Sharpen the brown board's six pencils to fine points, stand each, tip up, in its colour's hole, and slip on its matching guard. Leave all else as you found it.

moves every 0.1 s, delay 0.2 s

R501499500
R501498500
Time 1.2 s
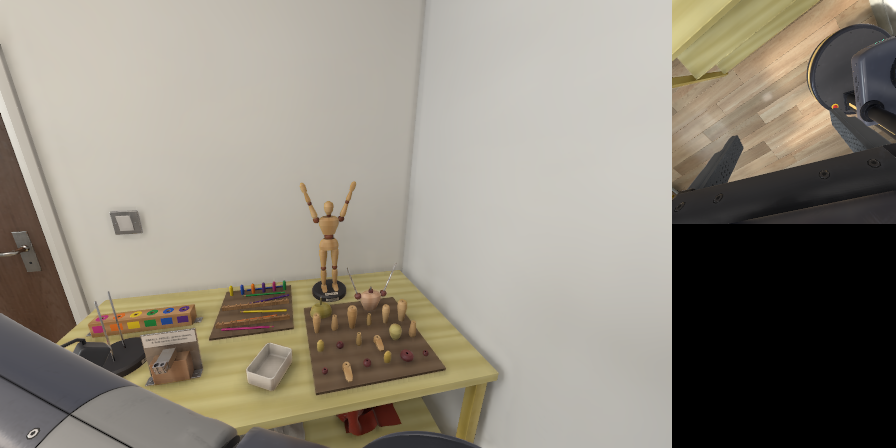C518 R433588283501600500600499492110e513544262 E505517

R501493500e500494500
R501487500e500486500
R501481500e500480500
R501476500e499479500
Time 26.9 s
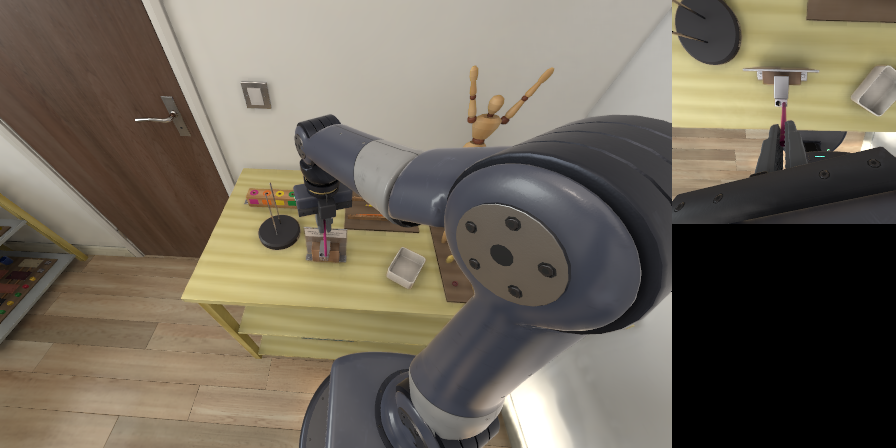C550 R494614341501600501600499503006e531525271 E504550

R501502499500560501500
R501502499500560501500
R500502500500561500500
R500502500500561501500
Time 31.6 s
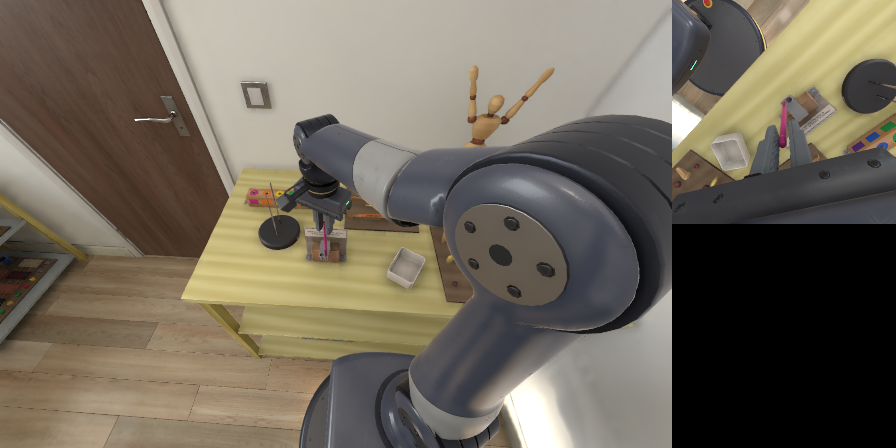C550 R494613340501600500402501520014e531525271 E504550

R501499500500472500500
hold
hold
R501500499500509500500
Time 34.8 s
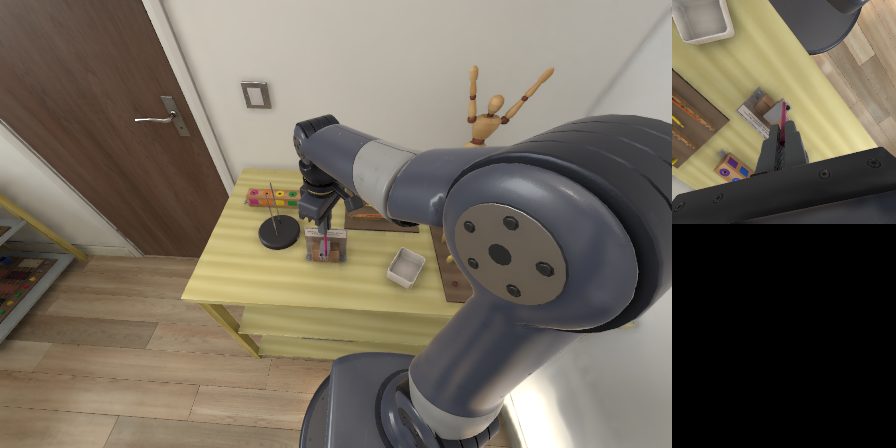C550 R494614340501600500435501424006e531525271 E504550

hold
R501500500
hold
hold
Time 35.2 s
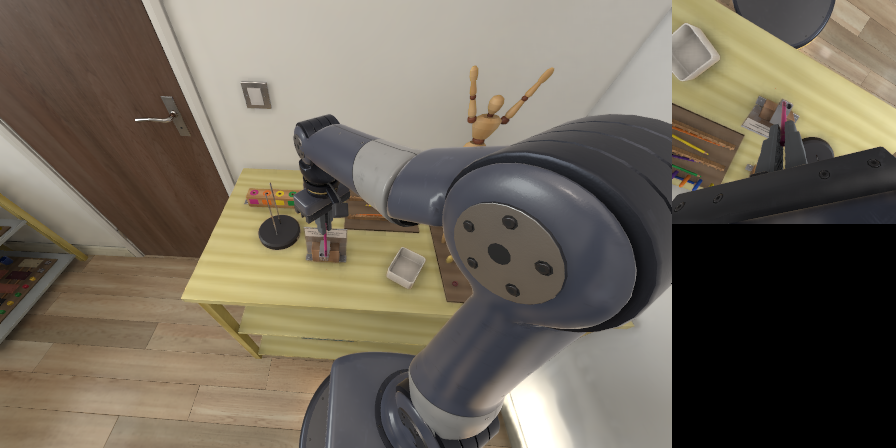C550 R494614340501600500424501435006e531525271 E504550

hold
hold
R501500500500500500510
R501500500500500500508
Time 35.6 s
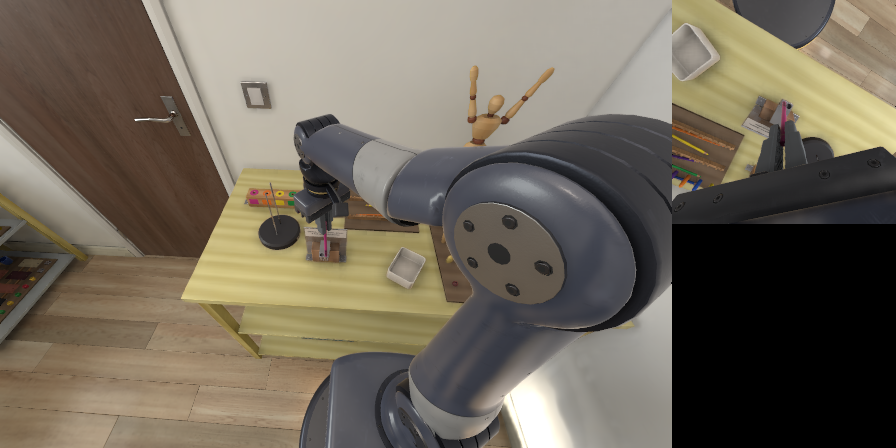C550 R494614340501600500424500435006e531525271 E504550

hold
hold
R500499499500489500500
R501499499500465500500
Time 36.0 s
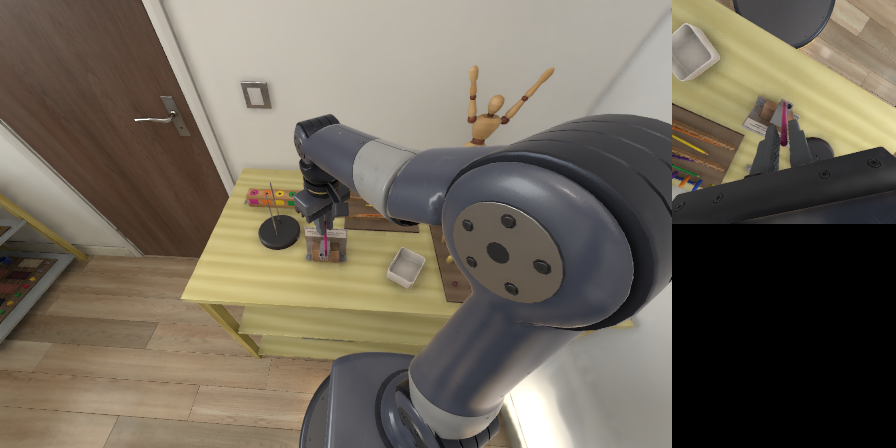C550 R494614340501600499424500435014e531525271 E504550

R501500499500447500500
R501500499500441500500
R501499500500441500500
R501499500500441500500
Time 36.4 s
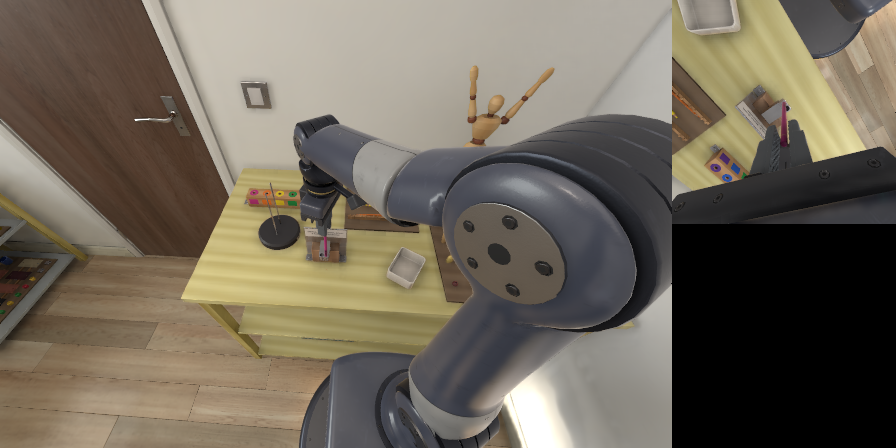C550 R494614340501600500494500400014e531525271 E504550

R501500500500441500500
R501500499500440500500
R501499499500440500500
R501499500500440500500
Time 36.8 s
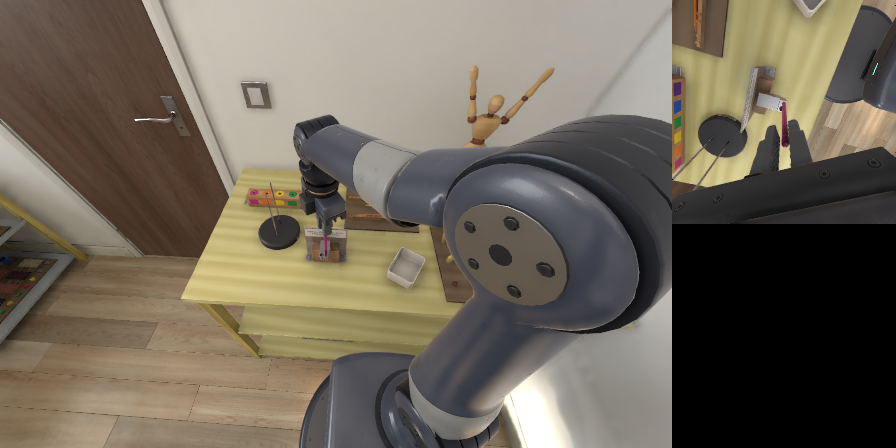C550 R494614340501600500566499424014e531525271 E504550

R500500500499440500500
R500500500499441500500
R501499499500441500500
R501499499500440500500
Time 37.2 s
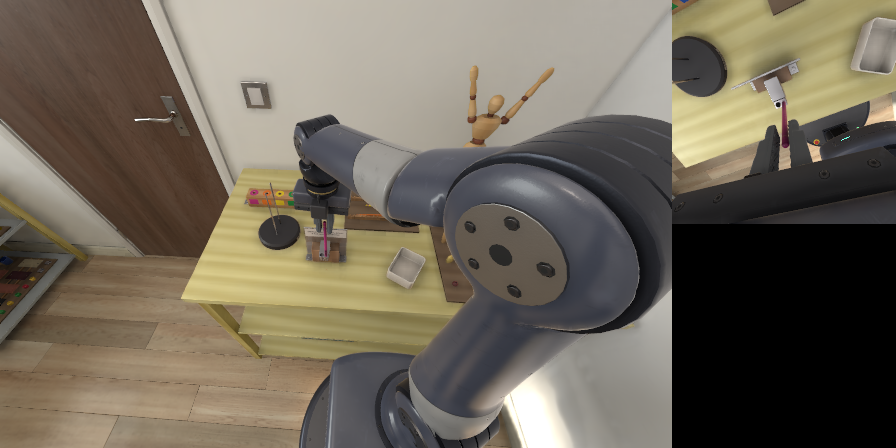C550 R494614340501600500600499504014e531525271 E504550

R501500500500441500500
R501500500500440500500
R501499499500440500500
R501499499500440500500
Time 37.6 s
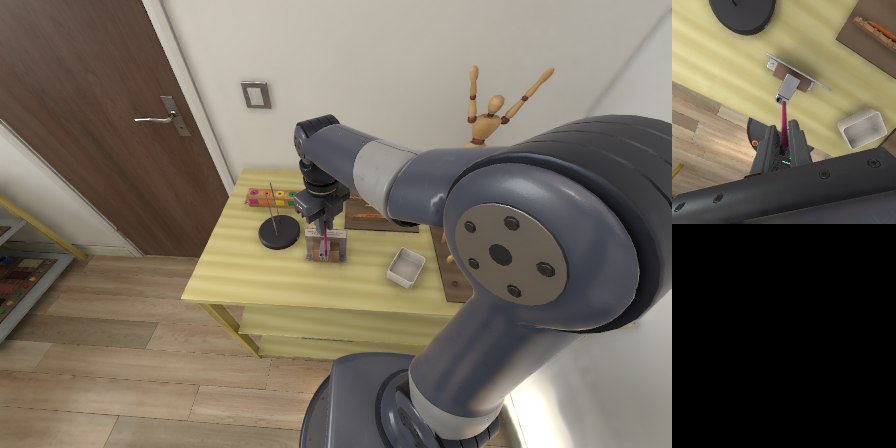C550 R494614340501600500559500581014e531525271 E504550

R501500500500440500500
R501500500500441500500
R500499500500441500500
R500499500500441500500
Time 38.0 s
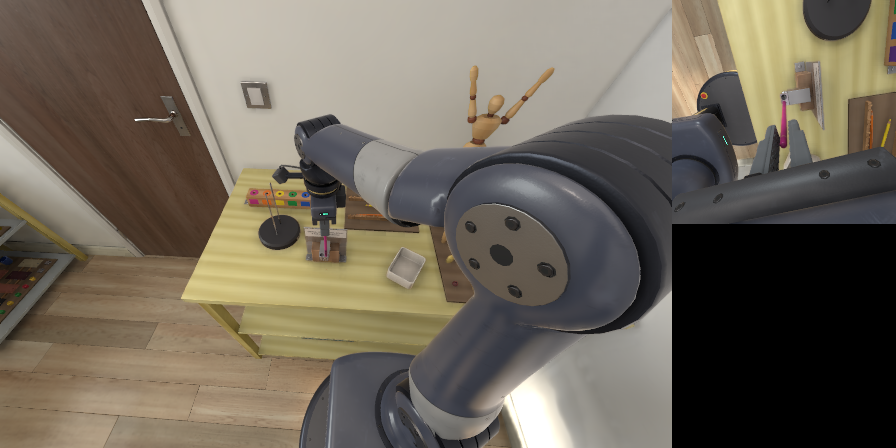C550 R494614340501600500473501596014e531525271 E504550

R501499499500440500500
R501499499500440500500
R501500500500439500500
R501500500500440500500
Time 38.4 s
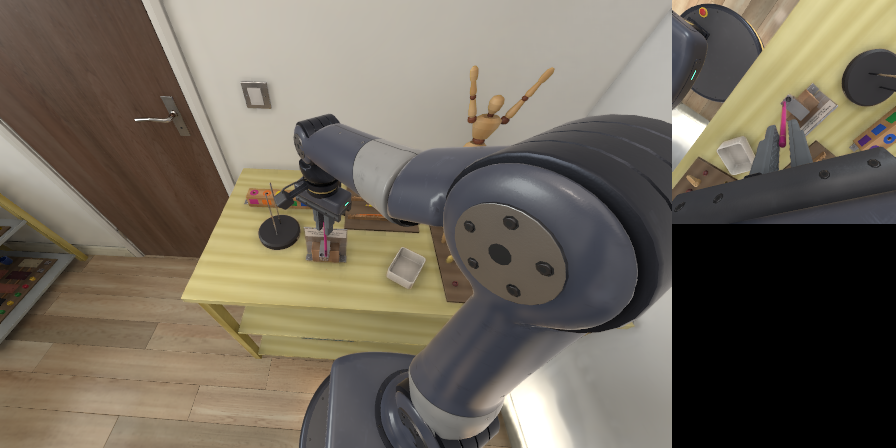C550 R494613340501600499408501539014e531525271 E504550

R501499500500451500486
R501499499500475500500
R501500499500493500500
hold
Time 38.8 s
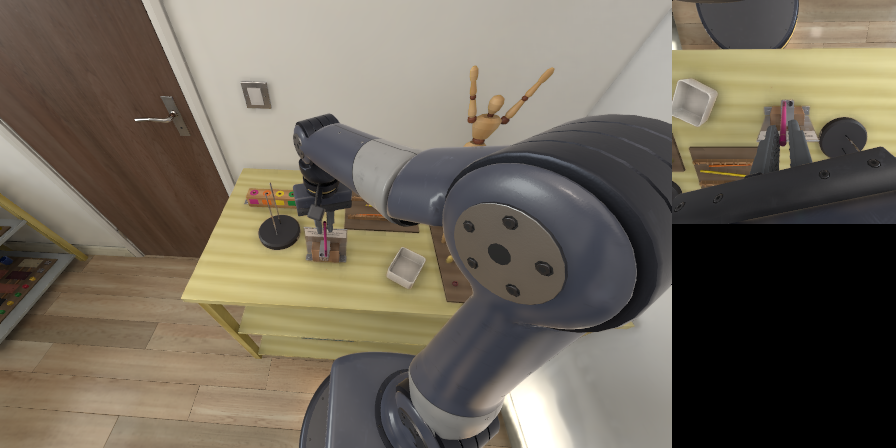C550 R494613340501600499404501474007e531525271 E504550

R501500500
hold
R501500500500512500500
R501501500501535500500
R501501500501552500500
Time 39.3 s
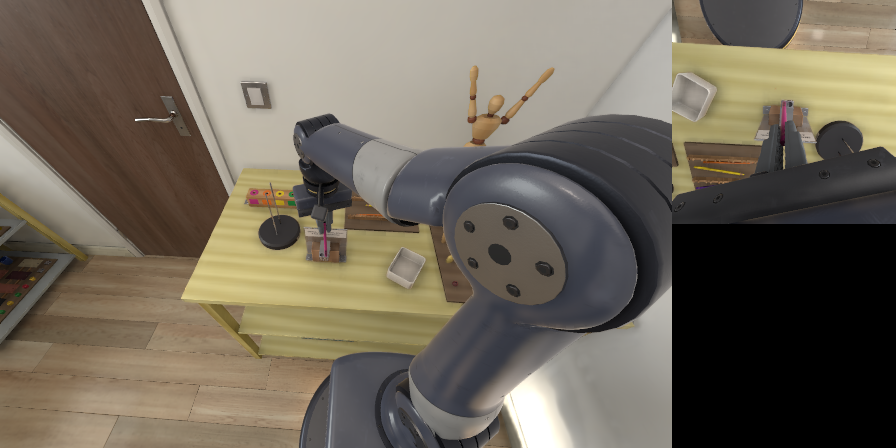C550 R494613340501600499402501480006e531525271 E504550

R501502500500558500500
R501502500500561500500
R501502499500560500500
R501502499500560500500
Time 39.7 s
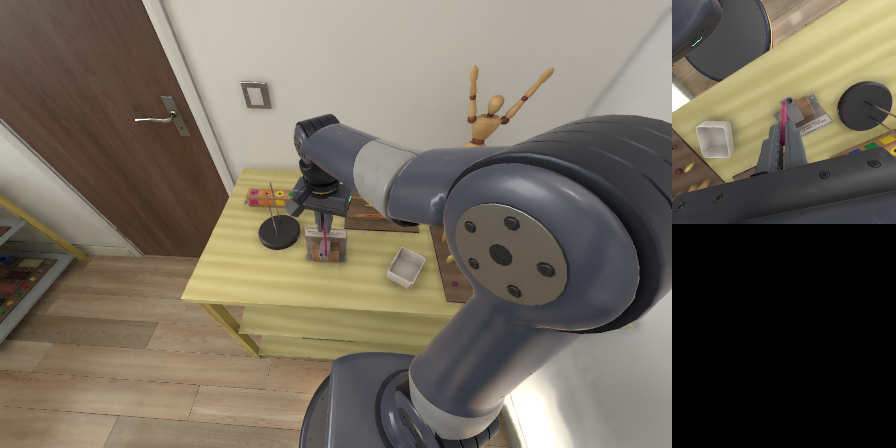C550 R494613340501600500419501559006e531525271 E504550

R501502499500560500500
R501502500500560500500
R501502500500560500500
R501502500500561500500
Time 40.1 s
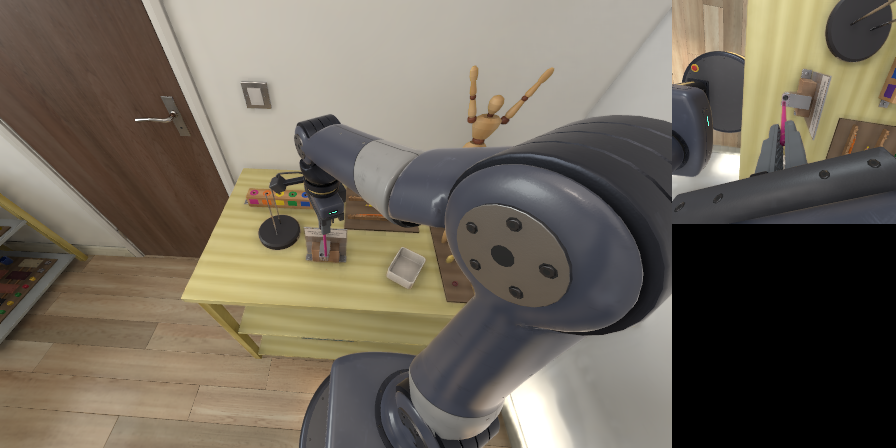C550 R494613340500600500495500600006e531525271 E504550

R501502500500559500500
R501502499500560500500
R501502499500560500500
R501502500500560500500
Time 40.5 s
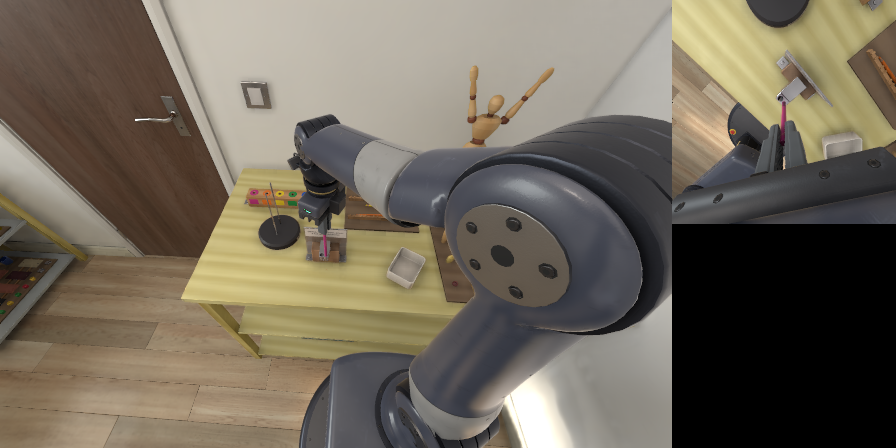C550 R494614340501600500567499574006e531525271 E504550

R501502500500561500500
R501502500500560500500
R501502499500561500500
R501502499500560500500
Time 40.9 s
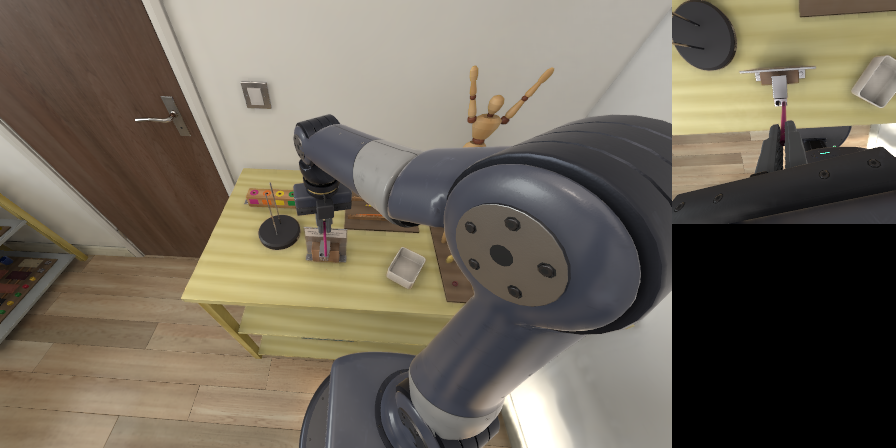C550 R494614340501600500598499481006e531525271 E504550

R501502499500560500500
R501502500500561500500
R501502500500561500500
R501502499500560500500
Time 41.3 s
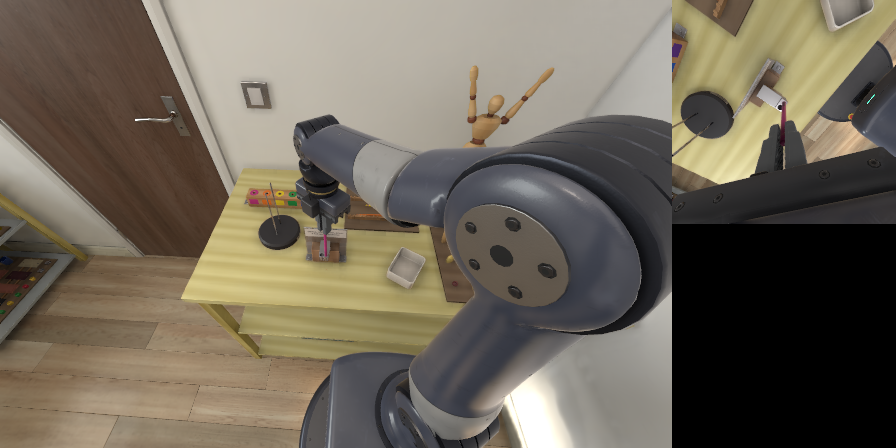C550 R494614340501600500547500412006e531525271 E504550

R501502499500559500500
R501502499500560500500
R501502500500561500500
R501502500500548500500
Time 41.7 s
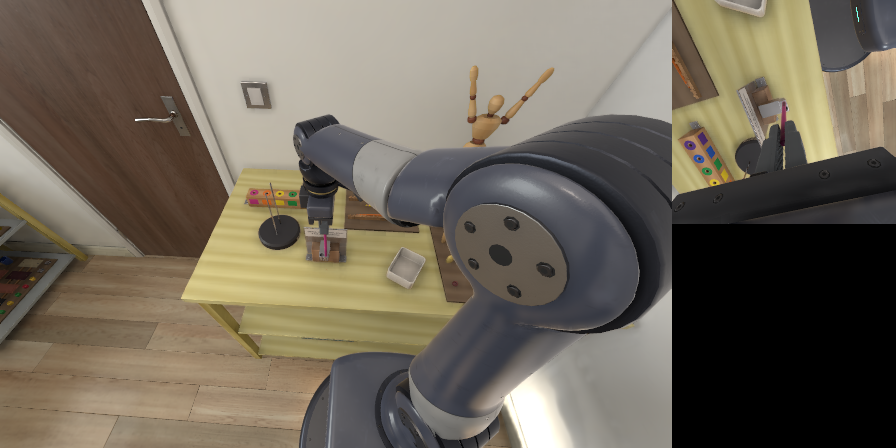C550 R494614340501600500470500405006e531525271 E504550

R501502499500526500500
hold
hold
hold
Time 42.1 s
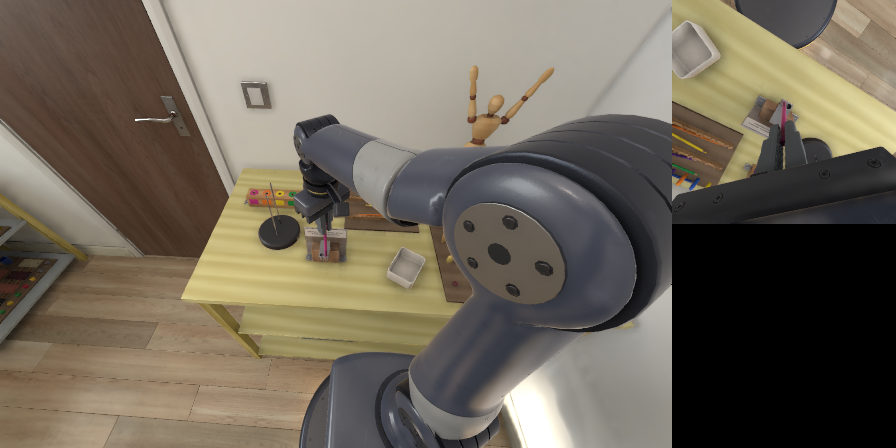C550 R494614340501600500424501435006e531525271 E504550

R501500500500500500500
hold
hold
hold
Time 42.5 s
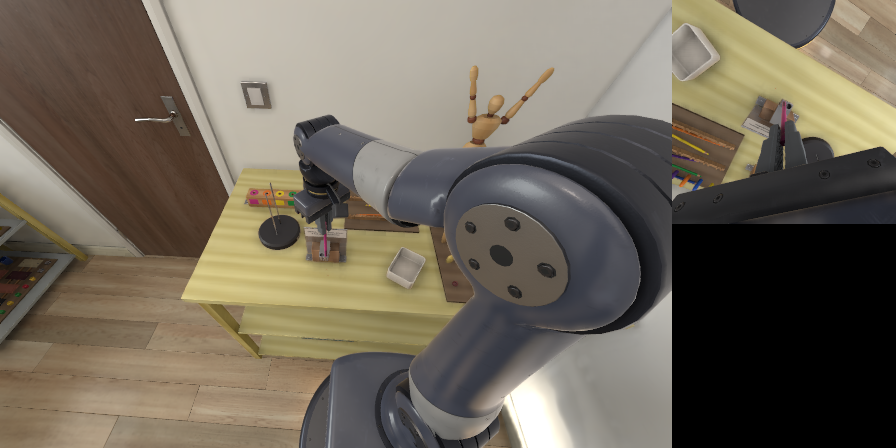C550 R494614340501600500424501435006e531525271 E504550

R501500500500500500510
R501500500500500500508
hold
hold
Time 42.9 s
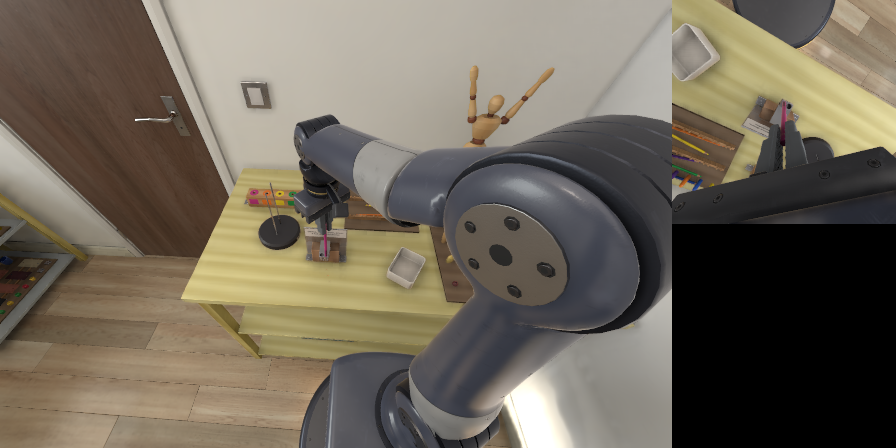C550 R494614340501600500424501435015e531525271 E504550

R500499499500496500500
R501499499500475500500
R501500500500453500500
R501500500500443500500
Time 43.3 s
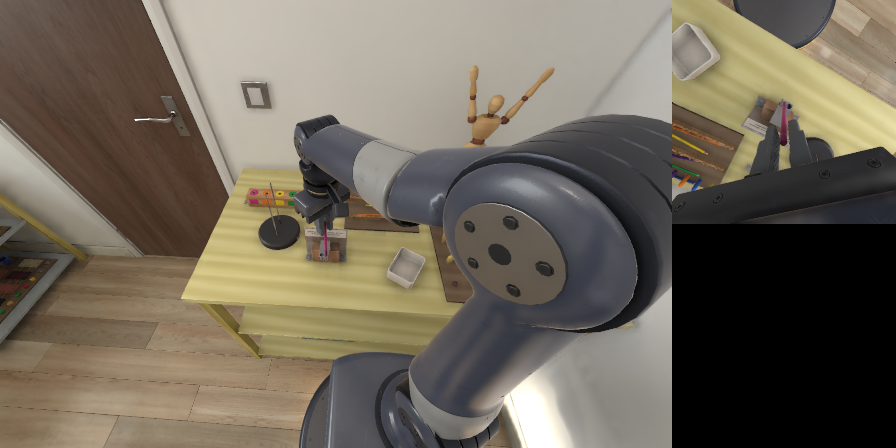C550 R494614340501600500429501429014e531525271 E504550

R501499500500440500500
R501499499500439500500
R501500499500440500500
R500500500500440500500
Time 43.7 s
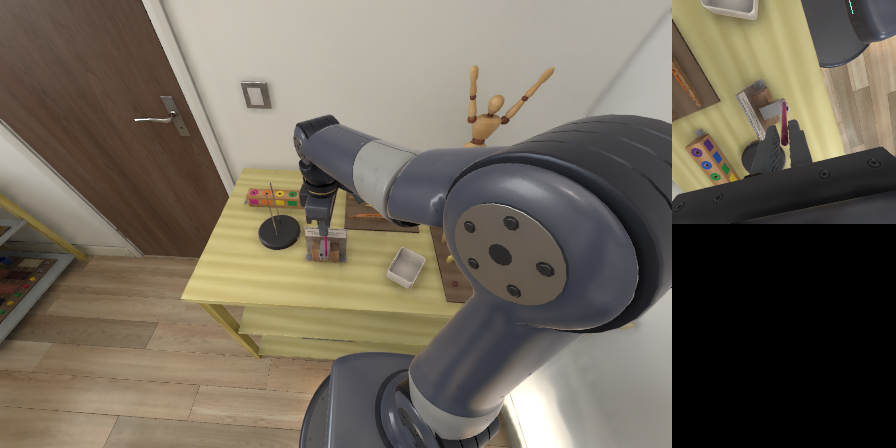C550 R494614340501600500506500400014e531525271 E504550

R501499500500440500500
R501499500500440500500
R501500499500441500500
R501500499500441499500
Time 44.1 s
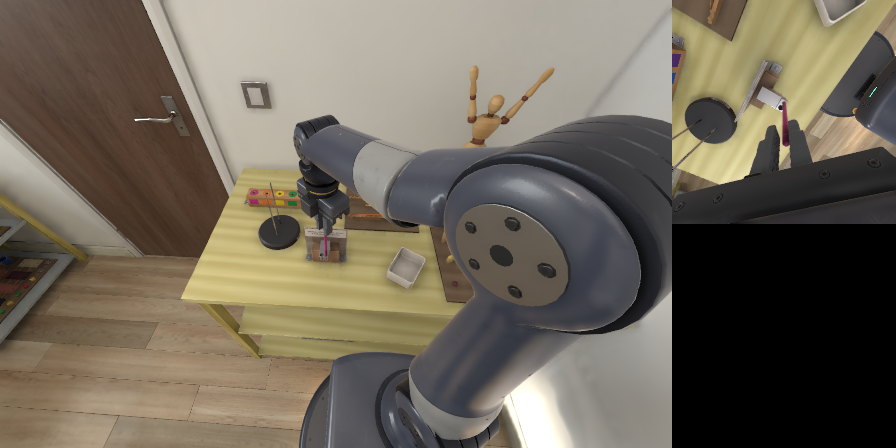C550 R494614340501600500582499443014e531525271 E504550

R501499499500440499500
R500499500499441500500
R501500500499439500500
R501500500500440500500
